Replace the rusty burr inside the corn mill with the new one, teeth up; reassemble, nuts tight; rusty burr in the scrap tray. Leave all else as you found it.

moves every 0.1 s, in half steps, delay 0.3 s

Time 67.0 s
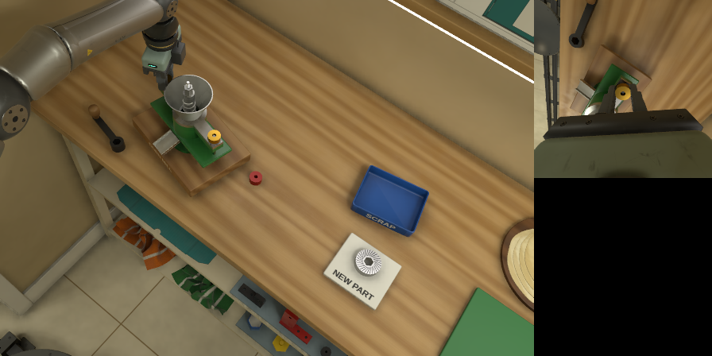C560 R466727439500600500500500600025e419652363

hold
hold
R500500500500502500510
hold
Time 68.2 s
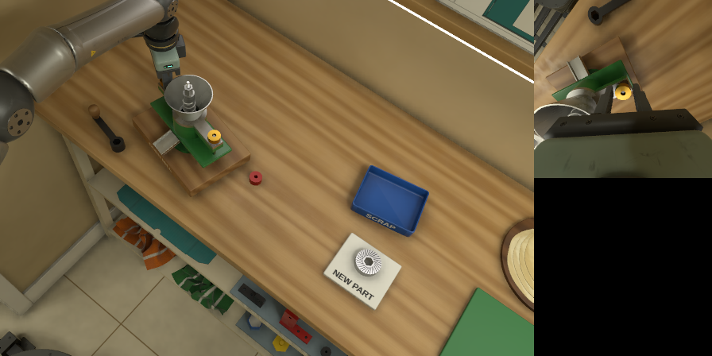C560 R466727439500600500488500599035e419652363

R500500500500612500500
R500500500500612500500e483508513
R500500500500612500500
R498502501500612500500
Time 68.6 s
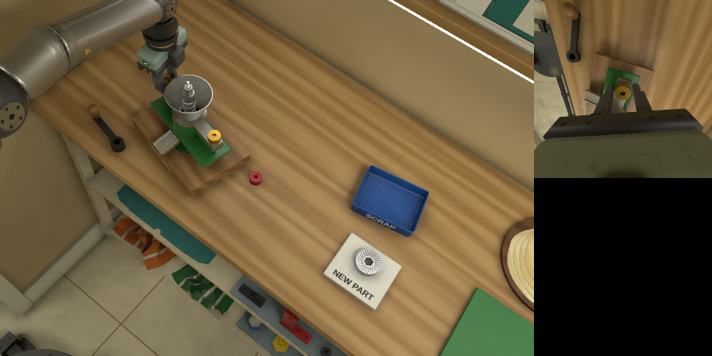C560 R466727439500600500574500567035e416653364

R500502500500612500500
R500500500500612500500
R500500500500614500500
R500500500500612500500
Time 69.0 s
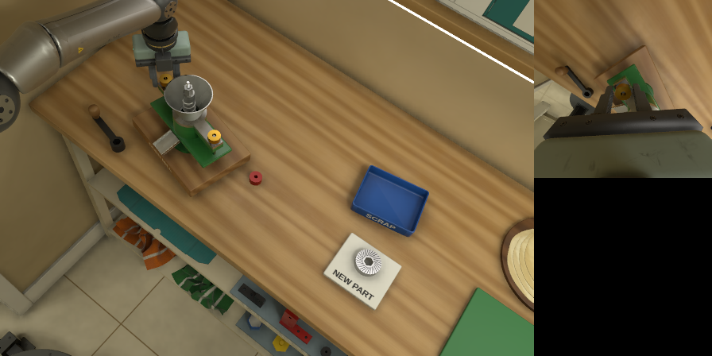C560 R466727439501600500600499499035e413654367

R502500499500612500500
R500500500500612500500e484510511
R498500501500612500500
R500500500500612500500
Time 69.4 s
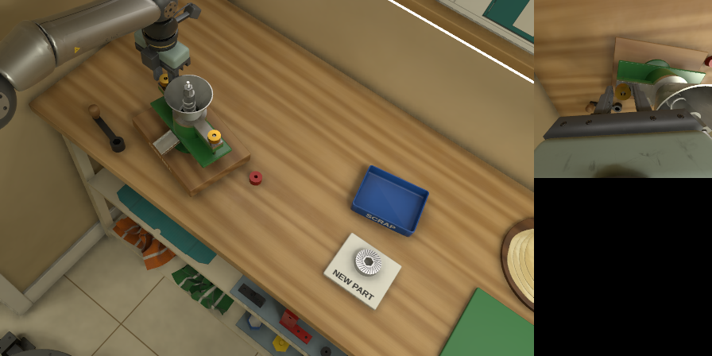C560 R466727439500600500556500417035e411655368

R502500499502612499500
R500500500502614499500
R500500500500612500500
R500500500500612500500
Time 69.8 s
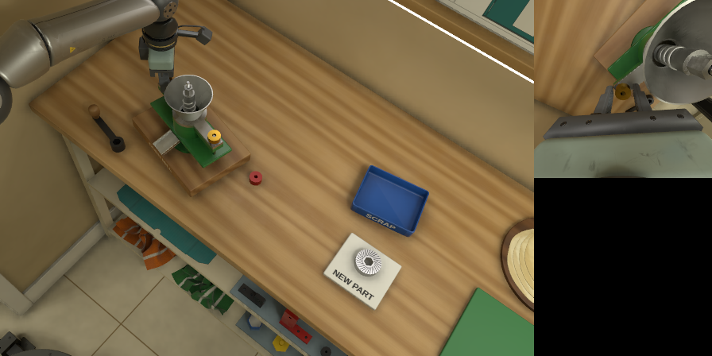C560 R466727439500600500484500401035e408657370

R500500500500608500465
R500500500500574500500e491510507
R500500500500530500500
hold
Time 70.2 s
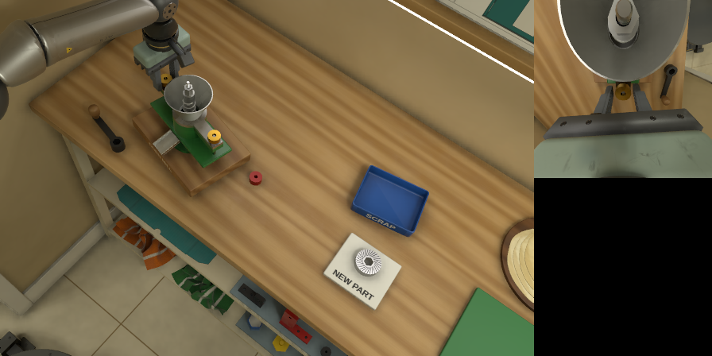C560 R466727439500600500412500452026e406659371

R500500500500496500500
R500500500500460500500
R500500500500416500500
R500500500500394500500
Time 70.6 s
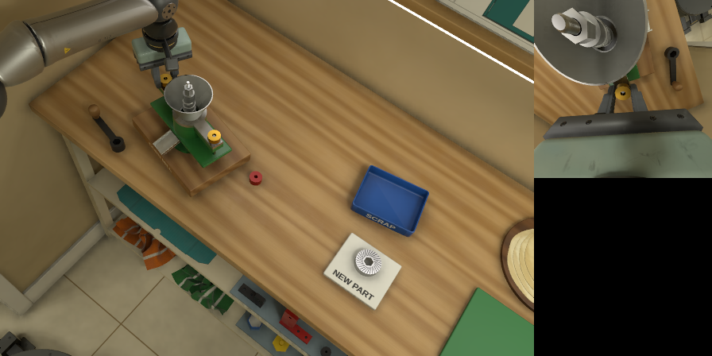C560 R466727439500600500410500457026e405659372

R500500500500388500500
R500500500500388500500
R500500500500388500500e508496498
R500500500500388500500
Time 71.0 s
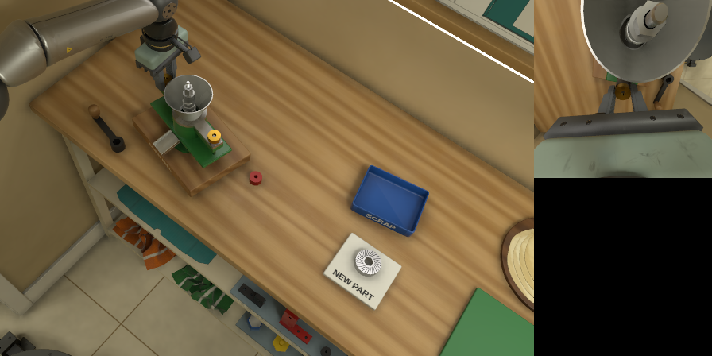C560 R466727439500600500461500408026e407657370

R500500500500386500500
R500500500500388500500
R500500500500388500500
R500500500500388500500
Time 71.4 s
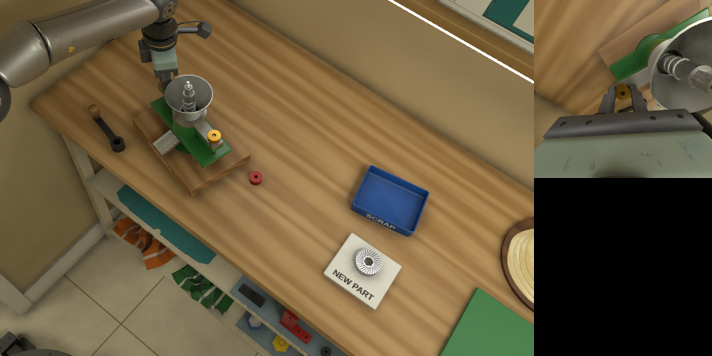C560 R466727439500600500545500411026e409656369

R500500500500388500500
R500500500500388500500
R500500500500388500500e505498496
R500500500500386500500
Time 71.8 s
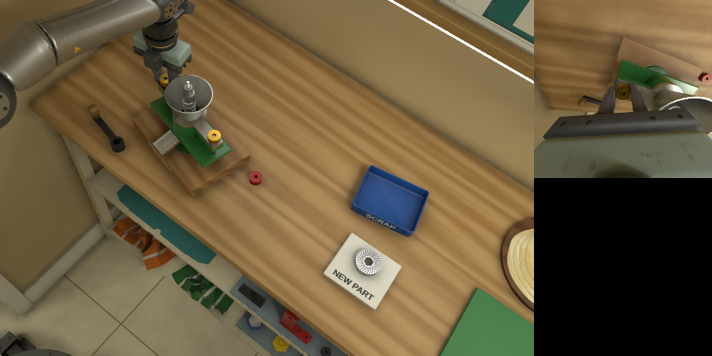C560 R466727439500600500597500475026e412654367

R500500500500386500500
R500500500500388500500
R500500500500388500500
R500500500500388500500
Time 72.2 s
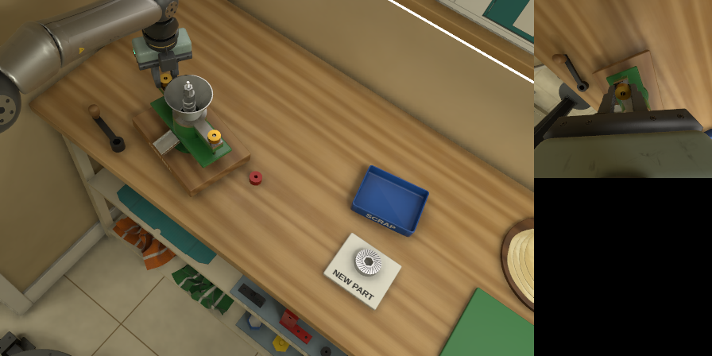C560 R466727439500600500582500557026e415653365

R500500500500388500500
R500500500500388500500
R500500500500390500500
R500500500500426500500
